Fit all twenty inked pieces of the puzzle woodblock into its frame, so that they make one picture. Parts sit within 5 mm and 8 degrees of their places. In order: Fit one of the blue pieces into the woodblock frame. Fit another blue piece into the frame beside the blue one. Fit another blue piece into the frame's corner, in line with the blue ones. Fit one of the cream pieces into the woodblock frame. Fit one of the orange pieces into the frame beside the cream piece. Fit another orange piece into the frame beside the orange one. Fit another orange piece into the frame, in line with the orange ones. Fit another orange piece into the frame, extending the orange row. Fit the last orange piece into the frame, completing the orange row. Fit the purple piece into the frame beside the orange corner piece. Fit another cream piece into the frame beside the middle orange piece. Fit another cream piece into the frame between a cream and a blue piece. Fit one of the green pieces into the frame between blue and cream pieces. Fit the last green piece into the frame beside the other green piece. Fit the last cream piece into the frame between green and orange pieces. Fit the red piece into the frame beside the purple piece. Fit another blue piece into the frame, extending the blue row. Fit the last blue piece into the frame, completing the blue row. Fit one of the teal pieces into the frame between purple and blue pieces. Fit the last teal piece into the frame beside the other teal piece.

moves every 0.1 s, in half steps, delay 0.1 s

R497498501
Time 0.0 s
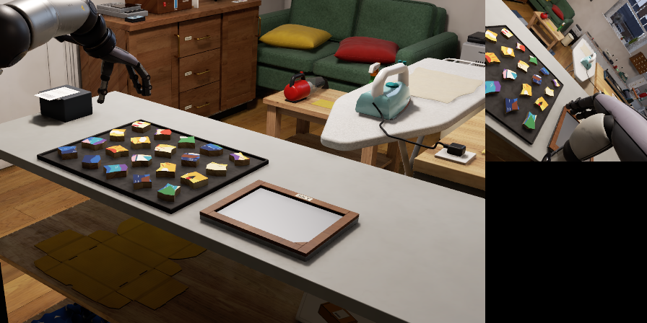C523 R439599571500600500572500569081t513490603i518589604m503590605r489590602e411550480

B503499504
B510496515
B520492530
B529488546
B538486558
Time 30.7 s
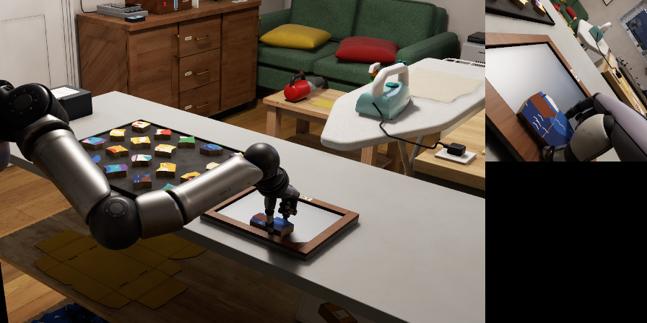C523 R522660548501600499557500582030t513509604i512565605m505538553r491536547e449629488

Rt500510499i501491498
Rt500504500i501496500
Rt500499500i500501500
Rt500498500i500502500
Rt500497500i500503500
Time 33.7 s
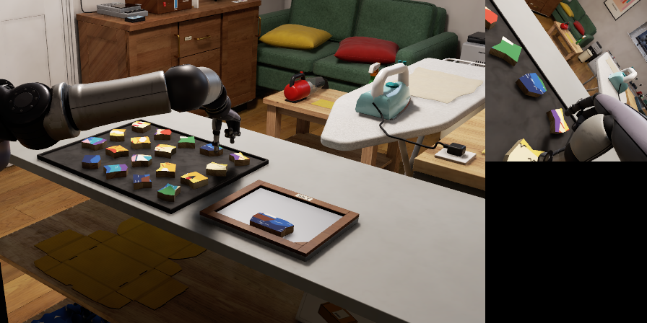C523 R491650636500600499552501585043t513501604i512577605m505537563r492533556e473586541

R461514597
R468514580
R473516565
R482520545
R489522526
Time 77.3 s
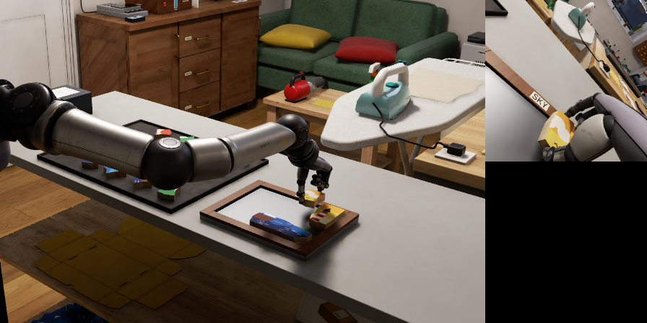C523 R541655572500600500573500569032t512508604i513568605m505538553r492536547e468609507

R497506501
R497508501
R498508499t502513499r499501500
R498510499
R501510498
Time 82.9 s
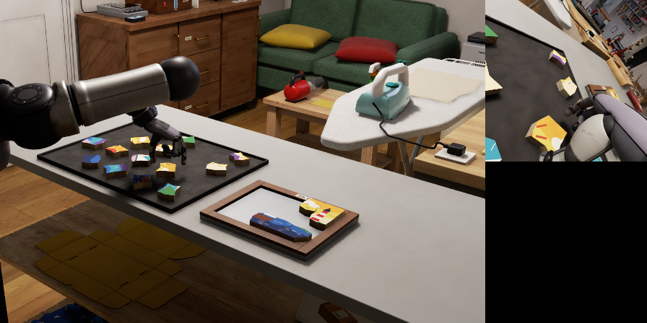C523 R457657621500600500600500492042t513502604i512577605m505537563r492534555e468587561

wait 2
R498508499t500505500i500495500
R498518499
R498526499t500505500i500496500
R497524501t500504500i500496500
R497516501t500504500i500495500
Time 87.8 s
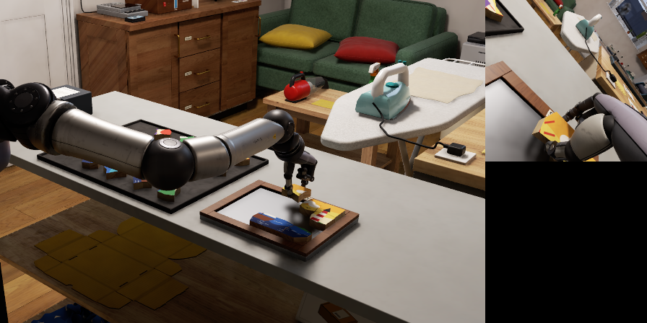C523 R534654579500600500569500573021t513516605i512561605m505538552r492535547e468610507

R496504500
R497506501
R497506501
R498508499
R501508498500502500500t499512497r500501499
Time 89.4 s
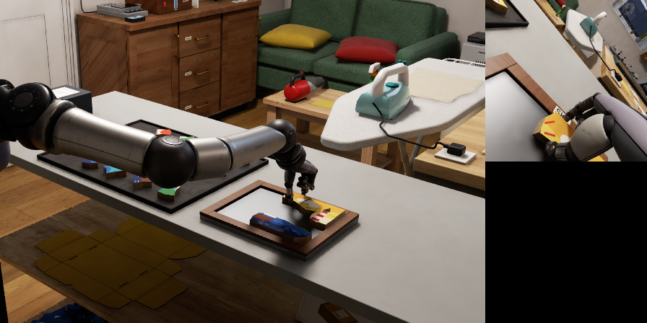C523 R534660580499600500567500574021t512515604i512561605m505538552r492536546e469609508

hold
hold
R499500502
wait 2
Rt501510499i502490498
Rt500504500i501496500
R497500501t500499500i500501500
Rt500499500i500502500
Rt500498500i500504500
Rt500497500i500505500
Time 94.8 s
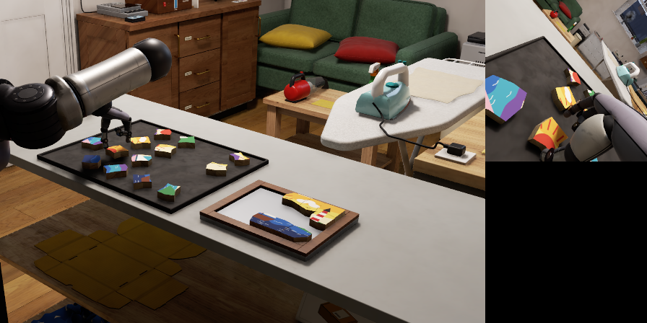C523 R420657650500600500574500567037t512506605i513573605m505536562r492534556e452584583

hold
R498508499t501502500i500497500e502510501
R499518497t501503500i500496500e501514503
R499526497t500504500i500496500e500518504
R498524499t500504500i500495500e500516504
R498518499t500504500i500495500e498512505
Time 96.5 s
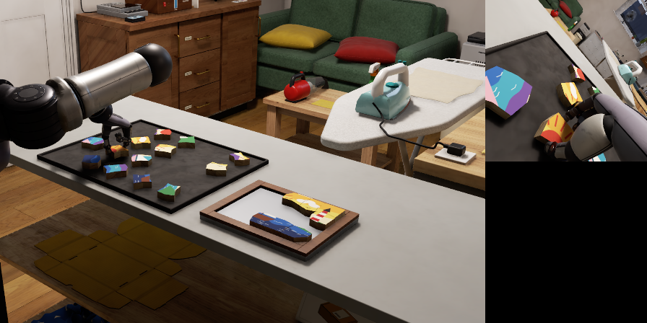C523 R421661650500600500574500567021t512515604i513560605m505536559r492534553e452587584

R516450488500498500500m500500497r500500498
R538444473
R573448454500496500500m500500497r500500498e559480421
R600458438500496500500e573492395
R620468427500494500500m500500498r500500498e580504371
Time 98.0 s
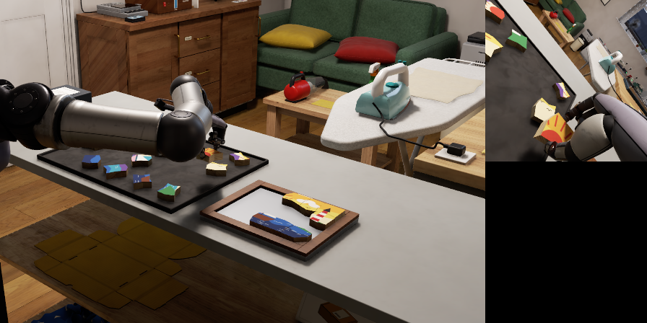C523 R486647610500600500563500578021t513515604i512560606m505538553r492535547e473601518

R624506424500492500500
R614510433500492500500
R602510438498494499500
R590512446499494497500
R579514452
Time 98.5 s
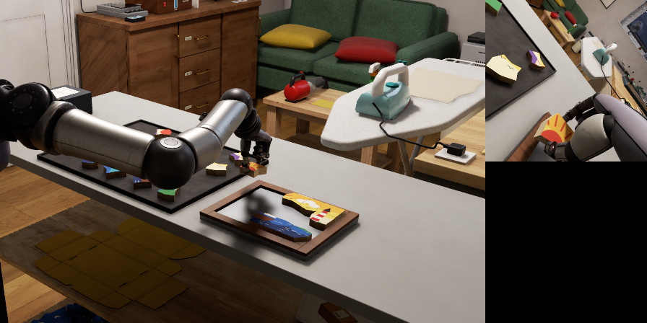C523 R511649595499600500558500581021t513515604i512560606m505538553r492536547e469610508

R564516461
R551518468
R535520481
R521522487
R509516495
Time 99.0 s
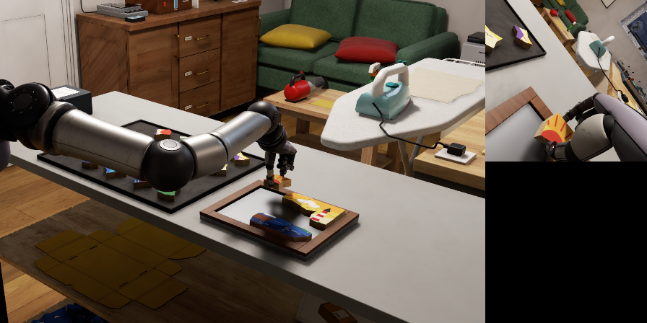C523 R523653588500600500557500582021t513515604i512560606m505538553r492536547e468610507

R501508498500498500500
hold
hold
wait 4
R497498503
hold
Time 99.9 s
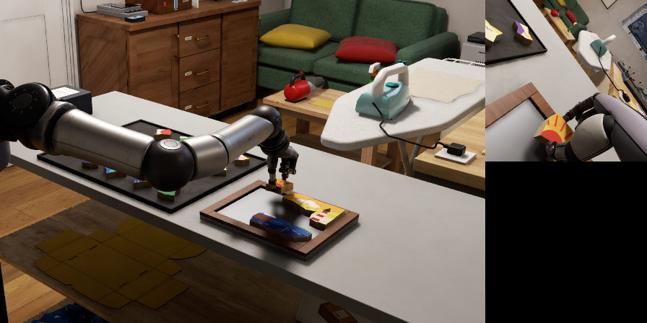C523 R524654587500600500556500583021t513515604i512560606m505538553r492536547e468610507

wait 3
R498500499
hold
R498504499
R497506501
R497508501
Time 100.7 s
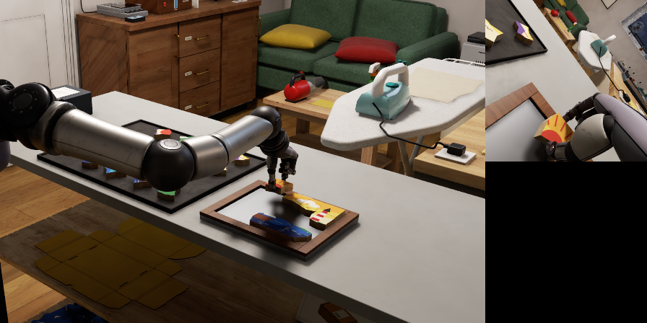C523 R524655587500600500556500583021t513515604i512560606m505538553r492536547e468610507

R497508501
R499508497502502501500
R501510498
R502512496
R500512500
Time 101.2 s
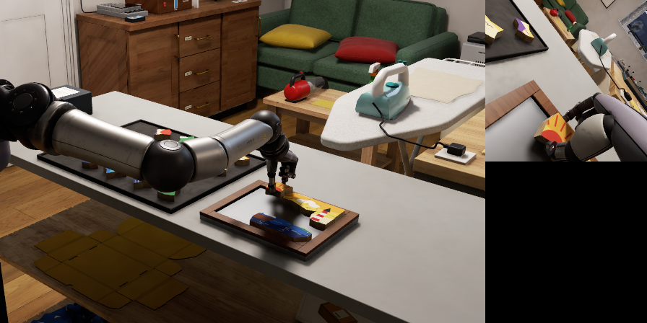C523 R524657587499600501557499582021t513515604i512560606m505538553r492536547e468611507

R500510500
R501508503
R501508503
R501506503
hold
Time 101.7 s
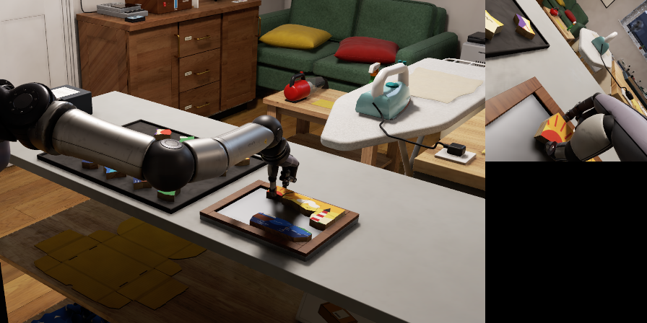C523 R525660587499600501557499582021t513515604i512560606m505538553r492536547e468610507

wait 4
R500500500
hold
hold
hold
Rt500507499i501494499
Rt500501500i500499500
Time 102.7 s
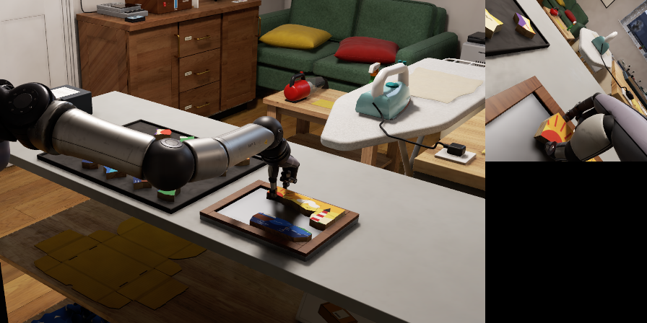C523 R525660587499600501557499582021t513515605i512560605m505538553r492536547e468610508

Rt500499500i500501500
Rt500498500i500503500
Rt500497500i500504500
Rt500494500i500510500m500500502r500499502
Rt500486500i500519499m500499505r500499504
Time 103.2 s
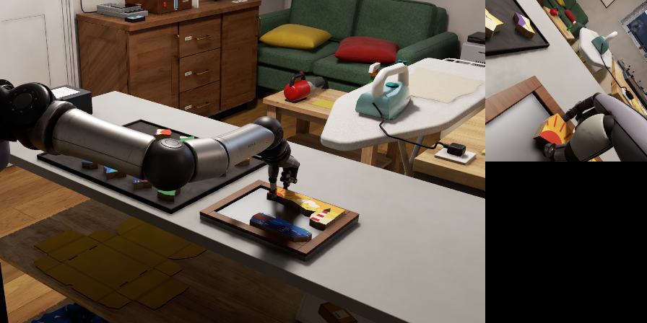C523 R525660587499600501557499582026t513511605i513563605m505538553r492536547e468610508

Ri500522498m500500505r500498505
R497500501i501518498m500500505r500499505
Ri500503500m500500504r500500504
R497492501i500496501m500499503r500500503
R497476503i500494501m500500502
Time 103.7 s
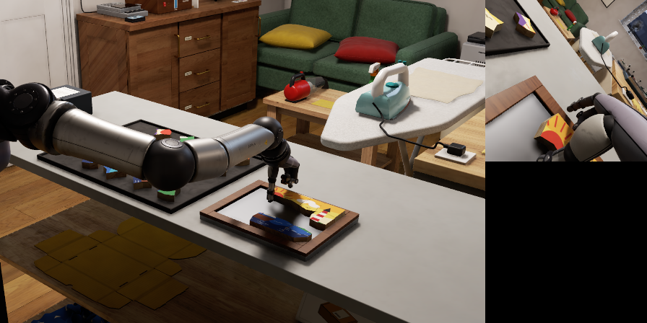C523 R525660587499600501557499582050t513498605i513585604m505537561r492534554e468610508

R486464511501502498500t500501500
R465458528498506499500
R440462550498510499500
R415468572498516499500
R397474588500520500500
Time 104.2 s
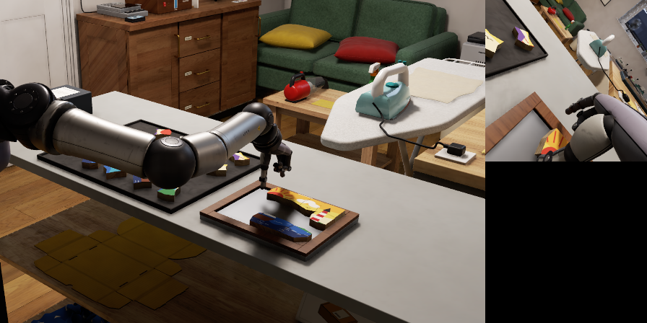C523 R519653592500600500560500580047t513499605i513580605m505537562r492534555e469609508

R384480597500526500500
R379484604500530500500
R376488605500532500500
R376490605502534501500
R376494605502536501500
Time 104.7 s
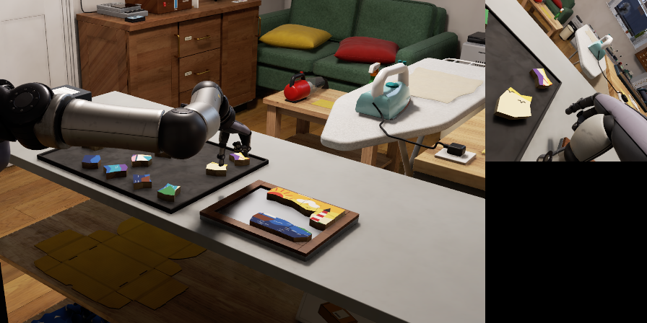C523 R495650613501600500575500567047t513499605i513580605m505537562r492534555e473600520

R376496605502538501500
R376498606500538500500
R376500606500536500500e457450665
R374502606500536500500e441468662
R377504603502534501500
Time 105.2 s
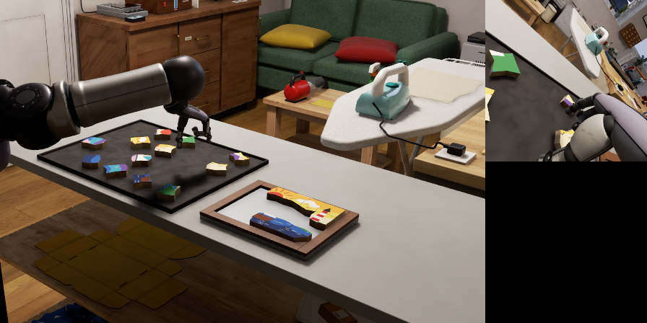C523 R470649635501600500590500544047t513499605i513580605m505537562r492534555e471584552

R382506596502530501500
R390506589502526501500
R400508580500522500500e415514607
R411510572500518500500e419520589
R421512563500514500500e425528574
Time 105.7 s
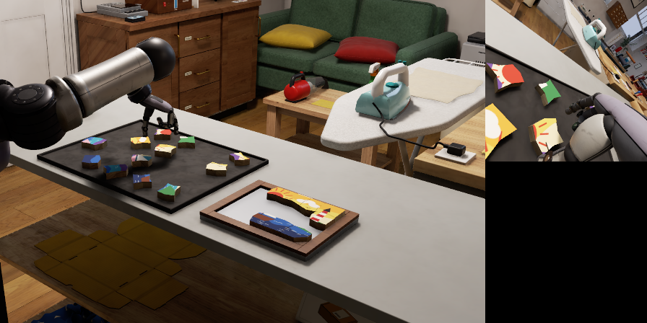C523 R447651655500600500597500525047t513499605i513580605m505537562r492534555e454583581

R432514555502512501500e433526557
R445516544500510500500
R457518533
R473520521500504500500
R484518511
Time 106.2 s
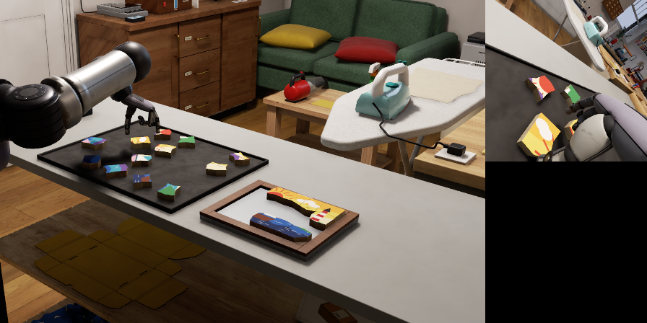C523 R435655666500600499599500517047t513499605i513580605m505537562r492534555e440588594

R494512504
hold
hold
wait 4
R497496497
hold
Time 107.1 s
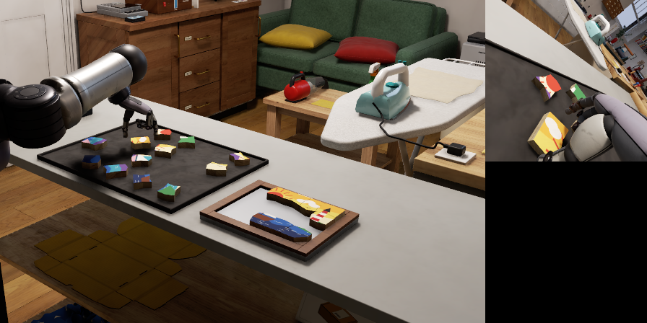C523 R434657667500600500599500516047t513499605i513580605m505537562r492534555e437590595

hold
hold
R498508499t500503500i500495500
R499518497t500504500i500494500
R499526497t500504500i500494500
R499524497t500504500i500494500
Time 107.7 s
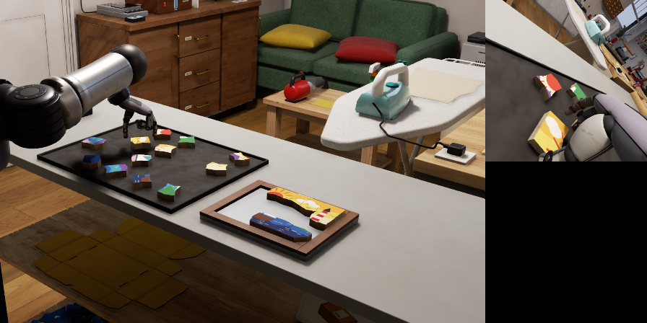C523 R433658666500600499599500516043t513501605i513576605m505537562r492534555e437590596

Rt500504500i500494500
R498506499i500494500
Rt500503500i500494500
Rt500503500i500495500
Rt500499500i500499500
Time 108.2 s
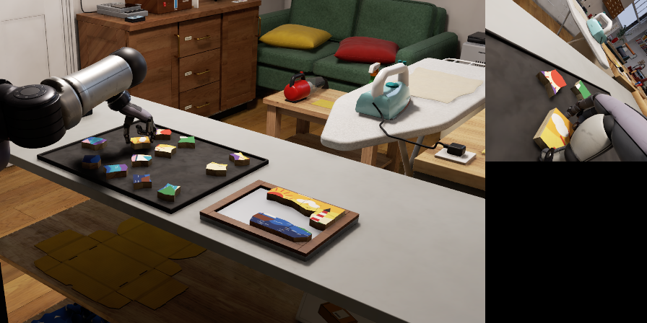C523 R434661666500600500599500517033t513506605i513567605m505537562r492534555e437592596

Rt500504500i500496500
Rt501509500i501492500m500500498r500500498
Rt501512500i501489499m500500497
Rr500500497
R498496499t501513499i501488498m500500497
R498482499r500500498
R502466496m500500497r500500498
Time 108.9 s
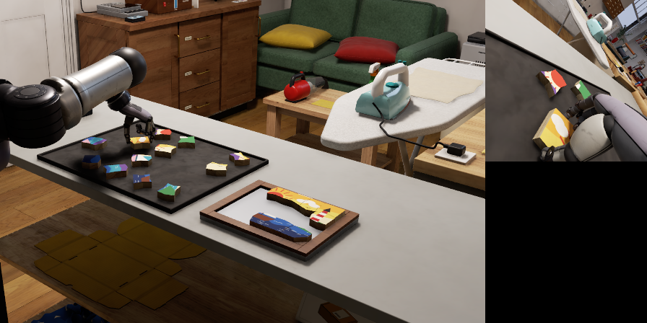C523 R433661666500600499599500517031t513507605i513566605m505537558r492534552e437592596

R514448482501498498500t500512499r500500498
R535440465501494498500e553462460
R565446439500488500500m500500498r500500498
R590454417500482500500
R608466401500478500500
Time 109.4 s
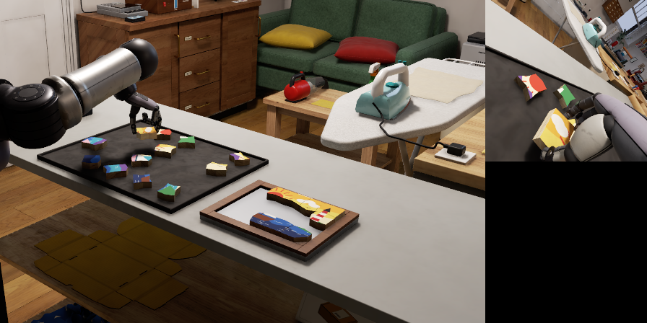C523 R441652660500600500598500521031t513507605i513566605m505537555r492534549e444586590

R614474391500474500500m500501498r500501499e611482364
R618482388500472500500
R618486388500470500500
R620492389500468500500
R620494389500468500500r499501499
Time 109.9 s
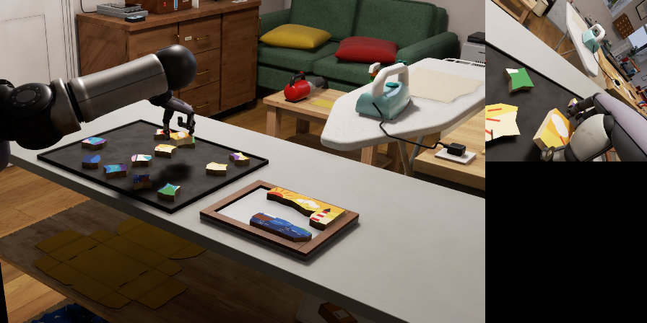C523 R466647638500600500592500540032t513507605i513566605m505538553r492535548e466582562

R620498389498468499500
R620500389498468499500
R614504393498470499500
R609508398500472500500
R601510407500476500500
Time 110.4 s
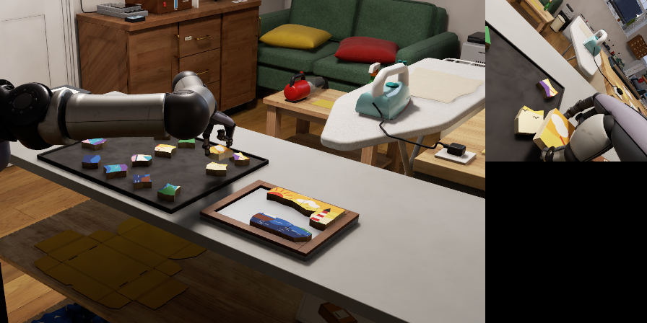C523 R491647615500600500580500560032t513507605i513566605m505538553r491536547e474594527

R592512416500480500500
R579514426498484499500e480546443
R570514437498486499500
R557518447498490499500
R546518457499492497500
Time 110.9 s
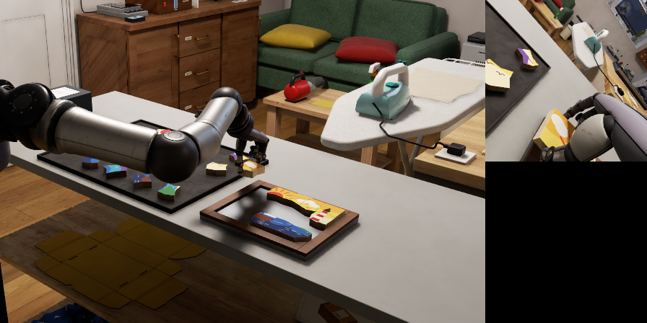C523 R509650598499600500571500570032t513507605i513566605m505538553r491536547e470608510

R531522470
R518522484
R507516494500498500500
hold
hold
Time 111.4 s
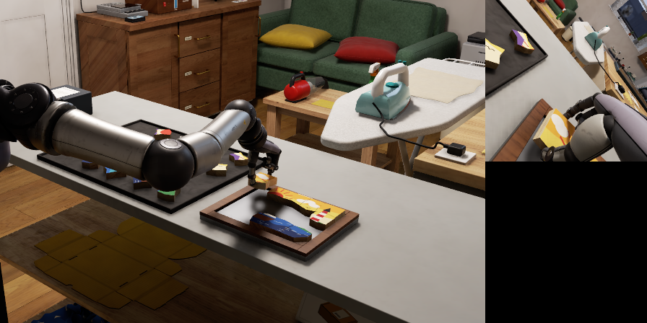C523 R515654593500600500569500572032t513507605i513566605m505538553r491536547e468610507

hold
hold
hold
hold
R497500503
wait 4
R500498500
hold
R499500502
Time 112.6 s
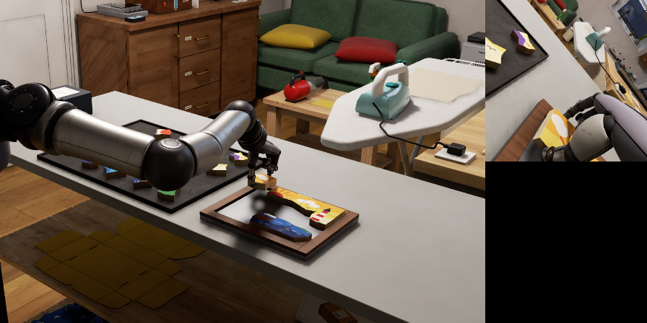C523 R514655593500600500569500573032t513507605i513566605m505538553r491536547e468610507

R499504502
R499506502
R500508500
R501508498
R502510496
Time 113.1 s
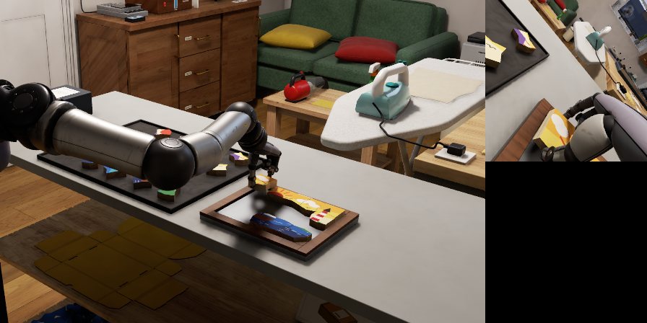C523 R515656593500600500569500573032t513507605i513566605m505538553r491536547e468610507

R502510496
R500512496
R498510499t502512499r500501500
R497510501
R498508504
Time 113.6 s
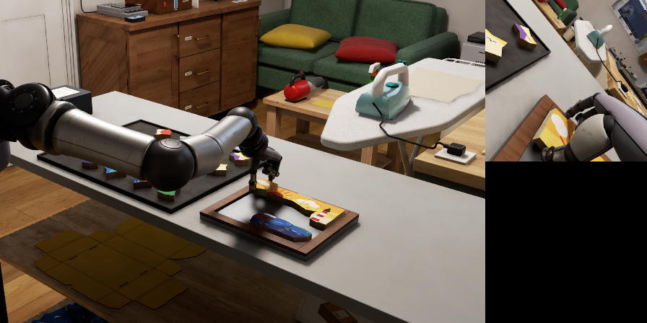C523 R515658593500600500569500573032t513507605i513566605m505538553r491536547e468610507

R498508504
hold
hold
R497494503
R497484503
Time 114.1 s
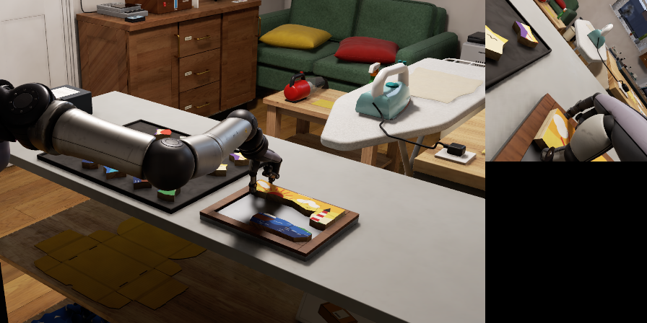C523 R515659593500600500569500573032t512507604i513565605m505538553r491536547e468610507

R497472503
R497466503498502499500
R497472503495502496500
R494482504492500490500
R494492504489500486500
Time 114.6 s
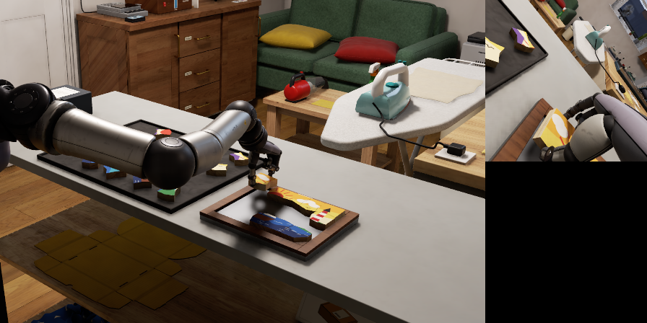C523 R515654593501600499569500572032t514507605i513565605m505538553r491536547e469610508

R493494506489500486500
R494496504t500513499
hold
hold
hold
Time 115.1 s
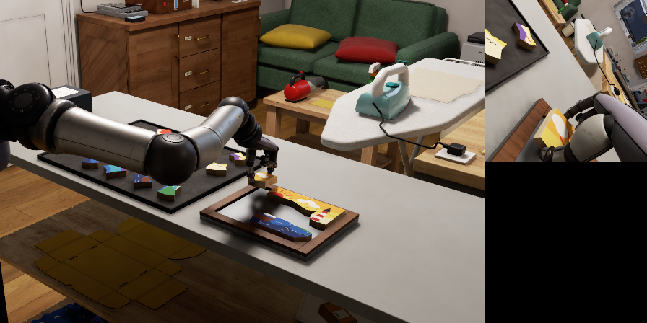C523 R514654594508599493569500572032t513507605i513565605m505538553r491536547e469608509

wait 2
R501498498503498503500
R502500496506496507500
R502504496506496507500
R501508498
R498510499
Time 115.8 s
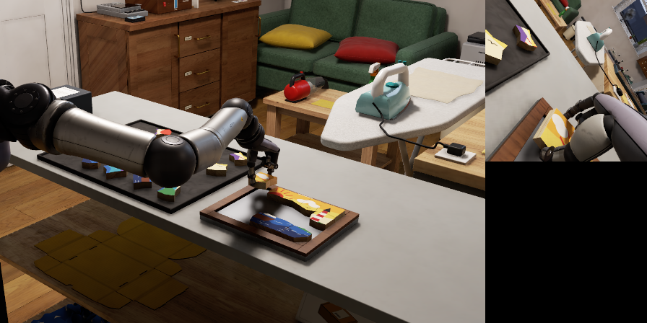C523 R515654593505600495568500573032t513507605i513565605m505538553r491536547e469609508

R498512499
R499510497
R502510496t499513499
R502510496
R501512498
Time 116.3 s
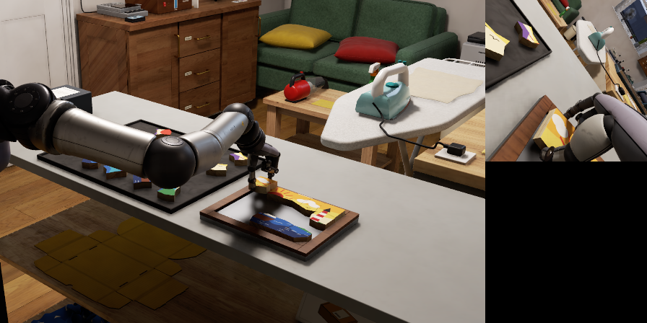C523 R515657593505600496568500574032t513507604i513565605m505538553r491536547e469609508

R500512500
R499510502
R499508502
R499506502
R499504502
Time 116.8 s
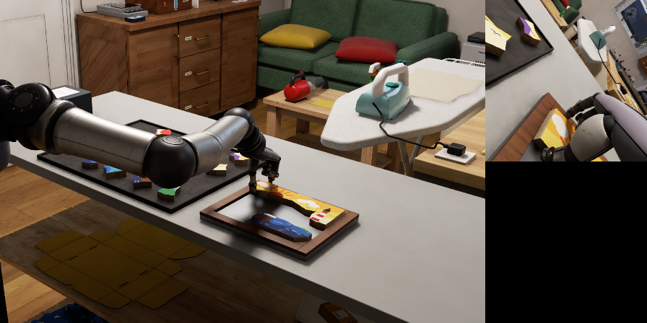C523 R515659593505600496568500574032t512507604i513565605m505538553r491536547e469609508

hold
hold
Rt501511500i501490499
Rt500505500i500495500
Rt500499500i500501500
Rt500499500i500502500
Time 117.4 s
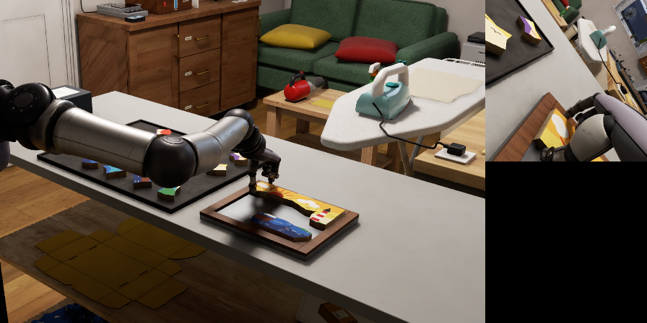C523 R515660593505600496568500573033t512506605i513565605m505538553r491536547e469609508

R497500501t500498500i500503500
Rt500497500i500504500
Rt500492500i500512500m500499503r500499503
Rt500495500i500513500m500500505r500499504
Rt500499500i500511499m500500505r500499504
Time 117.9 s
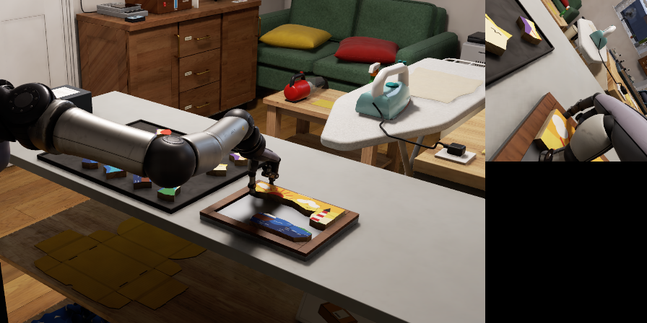C523 R515660593505600496568500574041t512502605i513572606m505538553r491536548e469609508

Ri500502500m500500505r500499504
Ri500498500m500499504r501499504
Rm500499504
Ri500498500r500499502
R497486501
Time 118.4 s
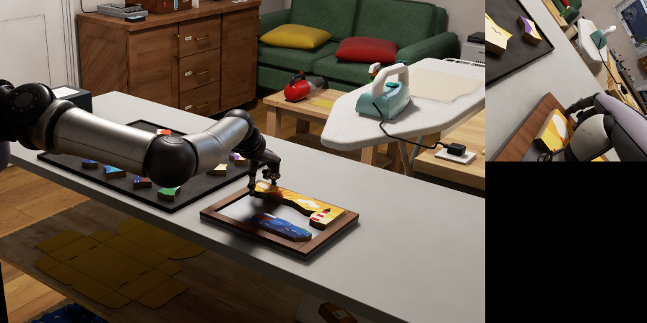C523 R515660593505600496568500574045t512500605i513579605m505537561r492534554e469609508

R497472503500498500500
R492460523501490498500
R483458547499478497500
R474462583496460494500
R467470608494442493500
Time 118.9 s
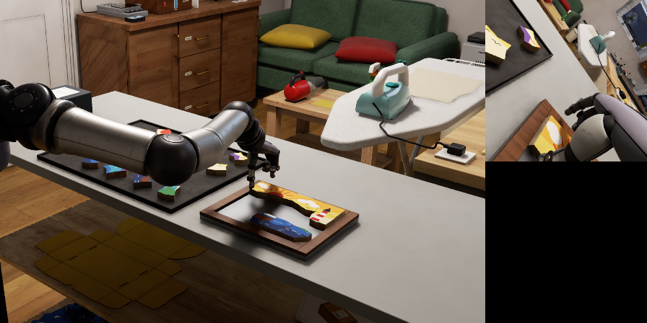C523 R514655596506600496564499577044t512500605i513578605m505536562r491533555e470608510

R460482623493430490500
R460490624496422489500
R459496620499424488500
R464500611499428488500
R468506602500438489500
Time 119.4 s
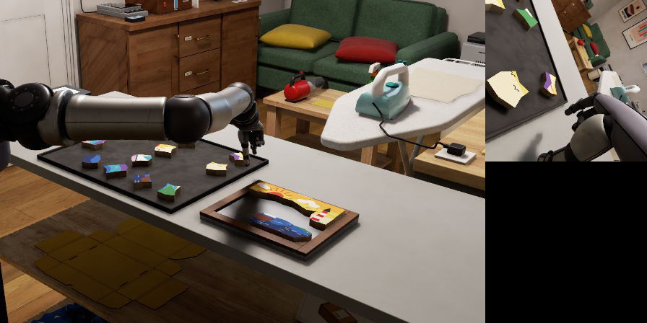C523 R508651620514599497521500598044t512500605i513578605m505536562r491533555e474595529

R471508590501448492500
R475514576502460495500
R477516562502470496500
R483520543502480496500
R489522526501488498500
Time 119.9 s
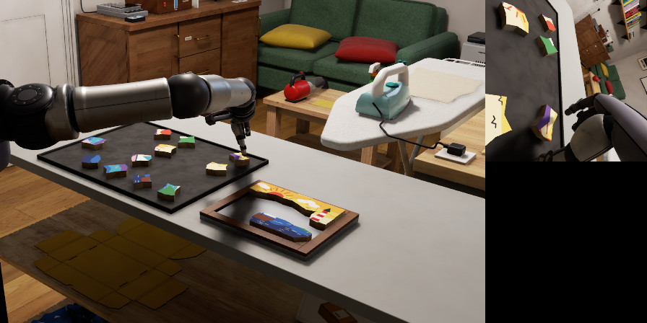C523 R502654639519598503484500599044t512500605i513578605m505536562r491533555e473592548

R495516511501494498500
R497508503
hold
hold
R498498499
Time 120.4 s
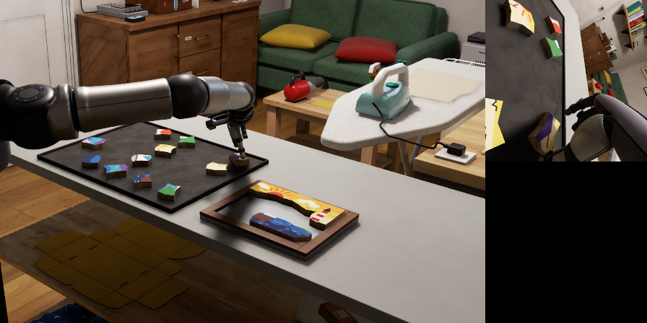C523 R501657642520598504478500598044t512500605i513578605m505536562r491533555e472593552

hold
R498502499t500504500i500495500
R498510499
R496518498t500504500i500495500
R496524498t500503500i500495500
R496522498t500503500i500495500
R498514499t500503500i500495500
